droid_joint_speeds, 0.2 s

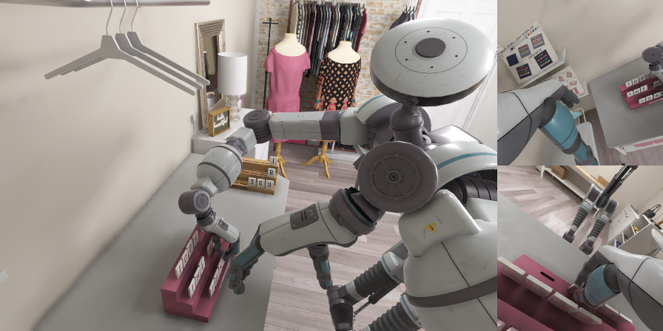R joints 102 31 -100 93 108 -83 -112, 595 -56 76, 9 0 -100, -98 17 -9, 2, tips 21 47 154, 30 70 154, 6 69 154. L joints 33 79 30 140 84 -98 44, 458 381 495, -1 -1 -100, -100 1 1, 119, tips 21 14 152, 30 -130 154, 6 -130 154. Torso joints 459. Base. Camera 529 699 894, -1 -87 -50, -100 -2 5

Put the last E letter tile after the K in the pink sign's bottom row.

[0.00, 0.00, 0.00, 0.01, 0.00, 0.00, 0.01, 0.97, 0.000, -0.013, 0.003, 0.000, 0.008, 0.003, 0.000, 0.007, 0.003, 0.00, -0.02, 0.02, 0.00, 0.00, -0.02, -0.01, 0.00, 0.000, 0.000, 0.000, 0.000, 0.000, 0.000, 0.000, 0.000, 0.000, 0.000, 0.000, 0.000, 0.00]
